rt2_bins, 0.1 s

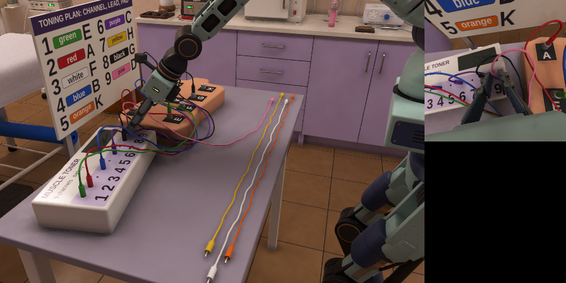R 721 259 100, 55 18 -82, 30 -95 0, 19. Base. Camera 133 965 549, 38 -78 -49, -90 -44 -1

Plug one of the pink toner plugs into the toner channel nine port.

0 124 127 134 128 128 128 219 128 128 128
